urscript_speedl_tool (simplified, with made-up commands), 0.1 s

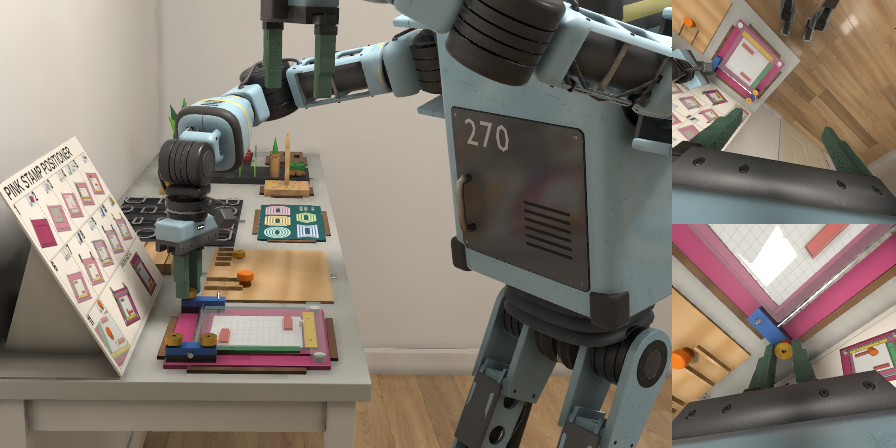R -224 458 1323, 0 100 0, -41 0 -91, 22. L -45 98 1072, 0 100 0, 55 0 -84, 110. Base. Camera 1325, 1 25 97, 100 -4 0

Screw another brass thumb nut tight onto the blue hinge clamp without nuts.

right: speedl(in_tool([0.000, 0.000, 0.000, 0.00, 0.00, 2.14]), a=5)
right: rq_move(216)
left: speedl(in_tool([0.000, 0.000, 0.000, 0.00, 0.00, 0.00]), a=5)
left: rq_move(0)
set_base([0.000, 0.000, 0.00])
